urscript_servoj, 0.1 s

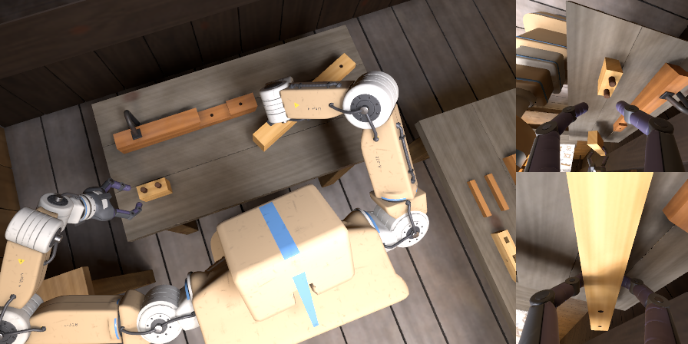R joints 131 0 -132 94 -70 26 148, 444 -222 109, 14 -35 -93, 92 38 0, 43, tips 0 -29 145, 0 30 146. L joints 115 75 -86 120 -82 30 -20, 340 312 157, 12 -46 -88, 96 26 0, 41, tips 0 29 146, 0 -28 146. Torso joints 417. Base. Camera 87 42 1116, 20 -8 -98, -35 -94 0
servoj([2.2888, 0.0081, -2.2973, 1.6348, -1.2232, 0.4570, 2.5870]) # right
rq_move(168) # right
set_thumb([0.000, -0.029, 0.145]) # right
set_index([0.000, 0.030, 0.146]) # right
servoj([2.0098, 1.3006, -1.4974, 2.1018, -1.4232, 0.5320, -0.3492]) # left
rq_move(172) # left
set_thumb([0.000, 0.029, 0.146]) # left
set_index([0.000, -0.028, 0.146]) # left
set_torso([0.417])
set_base([0.000, 0.000, 0.0000])

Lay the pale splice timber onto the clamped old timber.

servoj([2.2948, 0.0069, -2.2925, 1.6395, -1.2269, 0.4599, 2.5904]) # right
rq_move(198) # right
set_thumb([0.000, 0.001, 0.133]) # right
set_index([0.000, -0.013, 0.126]) # right
servoj([2.0106, 1.3064, -1.4964, 2.1067, -1.4233, 0.5330, -0.3484]) # left
set_thumb([0.000, 0.030, 0.146]) # left
set_index([0.000, -0.029, 0.146]) # left
set_base([0.013, -0.026, -0.0126])
